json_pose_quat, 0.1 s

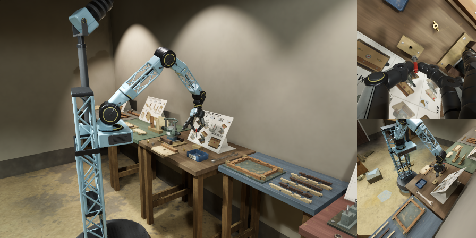R 747 140 1003, -5 5 -100, -69 72 7, 4, tips 0 -17 175, 30 99 175, 0 11 178, -30 100 175. Base. Camera -163 -1633 1564, 38 89 -23, 92 -39 -1
{"arm": {"position": [0.747, 0.140, 1.003], "rotation": [0.013, 0.374, -0.927, -0.034], "gripper": 0.004, "thumb": [0.000, -0.017, 0.175], "index": [0.030, 0.099, 0.175], "middle": [0.000, 0.011, 0.178], "ring": [-0.030, 0.100, 0.175]}, "base": [0.000, 0.000, 0.000]}

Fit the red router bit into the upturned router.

{"arm": {"position": [0.725, 0.180, 1.047], "rotation": [0.016, 0.374, -0.927, -0.034], "gripper": 0.000, "thumb": [0.000, -0.006, 0.171], "middle": [0.000, -0.005, 0.170], "ring": [-0.030, 0.099, 0.175]}}
